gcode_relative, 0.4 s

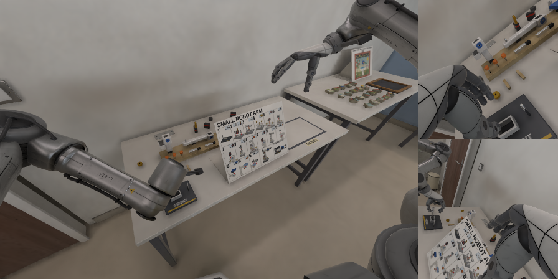R 620 -429 422, -9 25 -96, 49 85 18, 104, tips 9 -10 133, 25 112 135, 6 113 135, -11 113 131. L 497 51 112, 3 1 -100, -96 -27 -3, 41, tips 14 -22 134, 26 -79 135, 6 -79 136, -11 -43 71. Base. Camera 138 -19 636, 74 -15 -66, -20 -98 0

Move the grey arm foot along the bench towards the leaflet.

T2 G91 G1 X-4.6 Y-1.0 Z-38.7 A0.2 B0.1 C0.8 S40.4
